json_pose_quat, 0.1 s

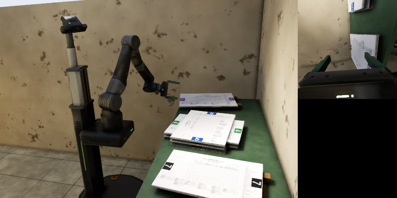R 440 376 982, 98 10 -16, -15 -2 -99, 110. Base. Camera 777 -1440 1562, -28 90 -33, 96 28 -6
{"arm": {"position": [0.440, 0.376, 0.982], "rotation": [0.481, -0.565, 0.508, -0.437], "gripper": 0.110}, "base": [0.000, 0.000, 0.000]}

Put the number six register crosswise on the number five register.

{"arm": {"position": [0.428, 0.430, 0.979], "rotation": [0.485, -0.570, 0.503, -0.433]}}
